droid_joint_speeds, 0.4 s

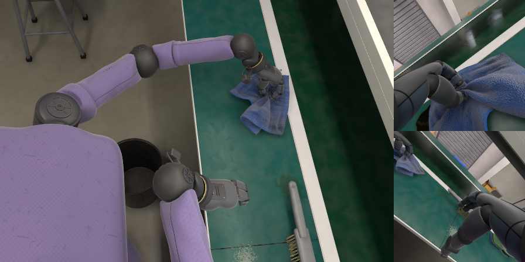R joints 139 15 -81 109 -97 99 -88, 523 -4 944, 0 0 -100, 100 0 0, 83, tips 17 -11 104, 26 92 107, 7 92 107. L joints 89 47 -48 70 70 -69 10, 753 371 769, -1 -17 -99, -99 12 -1, 2, tips 17 -28 105, 26 -45 107, 7 -45 107. Torso joints 89. Camera 415 -280 1767, 9 48 -87, 99 -13 3

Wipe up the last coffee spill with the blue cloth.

[0.00, 0.00, 0.00, 0.00, 0.00, 0.00, 0.00, 0.00, 0.000, 0.000, 0.000, 0.000, 0.000, 0.000, 0.000, 0.000, 0.000, 0.12, 0.02, -0.06, -0.32, -0.23, 0.01, -0.29, 1.00, 0.000, 0.000, 0.000, 0.000, 0.000, 0.000, 0.000, 0.000, 0.000, 0.000]
